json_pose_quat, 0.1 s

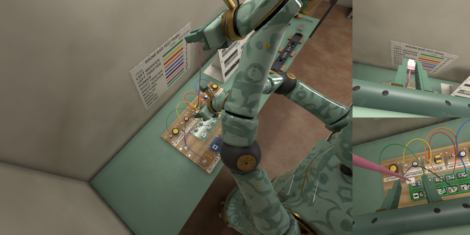R 606 84 215, 50 10 -86, 18 -98 0, 44. L 658 93 582, 83 15 -53, 17 -99 0, 17. Base. Camera 357 392 869, 40 -28 -87, -66 -75 -6
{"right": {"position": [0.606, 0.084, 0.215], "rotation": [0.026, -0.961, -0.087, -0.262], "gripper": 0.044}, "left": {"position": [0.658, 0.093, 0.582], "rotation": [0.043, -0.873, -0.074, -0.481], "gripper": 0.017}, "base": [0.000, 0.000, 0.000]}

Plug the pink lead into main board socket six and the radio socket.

{"right": {"position": [0.609, 0.085, 0.215], "rotation": [0.027, -0.960, -0.087, -0.264]}, "left": {"position": [0.657, 0.093, 0.582], "gripper": 0.000}}
